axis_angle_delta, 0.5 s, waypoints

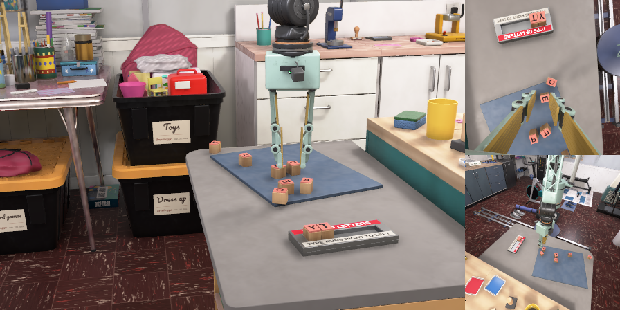R 787 220 816, 0 -1 -100, -97 23 0, 38. Base. Camera 466 -1060 1225, 14 95 -29, 99 -15 -2

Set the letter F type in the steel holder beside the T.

position: -0.6 13.0 -1.7; rotation: 0.03 0.01 1.00 36.6
base: 0.0 0.0 0.0
